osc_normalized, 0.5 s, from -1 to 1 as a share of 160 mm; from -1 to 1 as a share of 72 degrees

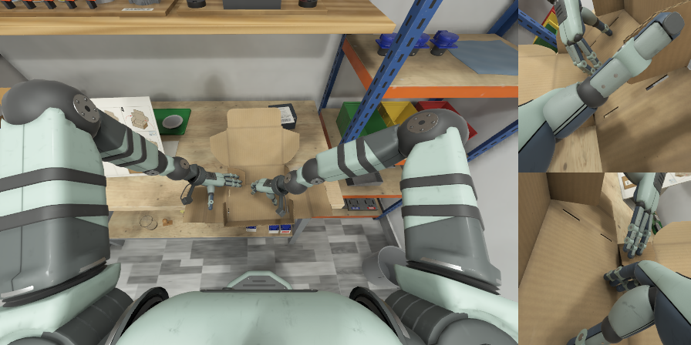R 434 -19 915, 0 -1 -100, 51 86 -1, 81, tips 13 -9 104, 18 88 105, 3 89 105, -10 89 102. L 449 152 926, -2 5 -100, -34 94 5, 81, tips 103 -1 27, 22 -121 81, 4 -129 86, -17 -124 78. Base. Head 0 56. Camera 124 0 1544, 56 0 -83, 0 -100 0

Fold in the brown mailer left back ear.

[0.000, 0.000, 0.000, 0.000, 0.000, 0.000, -1.00, 0.000, 0.000, 0.000, 0.000, 0.000, 0.000, -0.004, -0.007, 0.007, 0.000, 0.000, 0.000, -0.041, 0.184, 0.131, 0.053, 0.014, -0.093, -1.00, 0.000, 0.000, 0.000, 0.000, 0.000, 0.000, 0.000, 0.000, 0.000, 0.036, 0.025, 0.040, 0.000, 0.000, 0.000, 0.000, 0.000]
